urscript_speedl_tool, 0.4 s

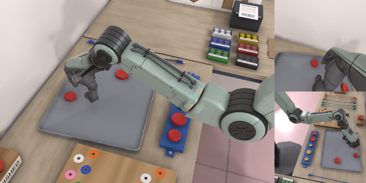R -131 643 662, 0 100 -1, -66 1 75, 29, tips 22 23 128, 22 89 131, 8 53 89, -13 49 79. Camera 681, 4 69 72, 100 -5 0

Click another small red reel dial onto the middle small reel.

speedl(in_tool([0.047, 0.069, 0.044, 0.00, 0.00, 0.50]), a=5)
rq_move(192)
set_thumb([0.000, 0.000, 0.000])
set_index([0.000, 0.000, 0.000])
set_middle([0.000, 0.000, 0.000])
set_ring([0.000, 0.000, 0.000])
